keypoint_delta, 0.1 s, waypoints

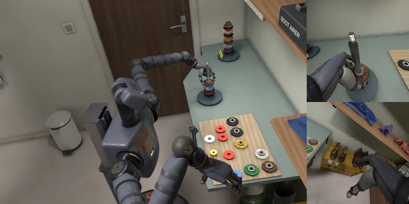R 79 869 590, 0 100 0, 98 0 -22, 96, tips 15 -12 123, 21 106 124, 4 106 125, -13 107 122, -28 104 102. L 162 1112 1522, 15 87 -46, -93 -3 -36, 44, tips 14 -8 124, 15 -87 125, 6 -45 62, -10 -42 56, -22 -42 51. Camera 1256, -11 62 77, 98 18 0

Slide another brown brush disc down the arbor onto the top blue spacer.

R500500500 L500499500511500505486499494t500501500i499500500m500501501r500501500l500500500
